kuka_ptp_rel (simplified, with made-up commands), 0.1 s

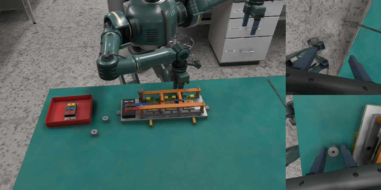R joints 92 31 -91 114 -88 89 0, 383 -77 18, 0 0 -100, 99 -14 0, 37. L joints 131 70 -100 109 114 -111 110, 362 339 207, 0 -3 -100, 92 -38 1, 80. Torso joints 242. Base. Camera 1084 -616 780, -66 34 -67, 49 87 -4

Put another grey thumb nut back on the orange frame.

R: GRIP(19.9)
